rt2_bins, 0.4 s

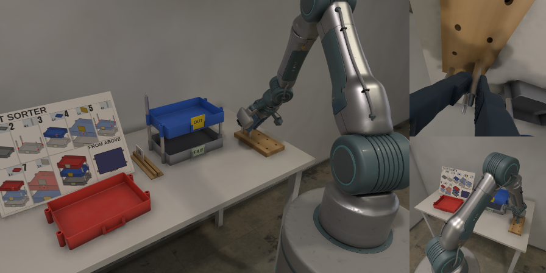R 659 -33 850, 51 19 -84, -34 94 0, 12. Camera -382 499 1465, 83 -27 -49, -31 -95 0

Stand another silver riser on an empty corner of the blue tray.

0 128 128 144 128 128 128 255
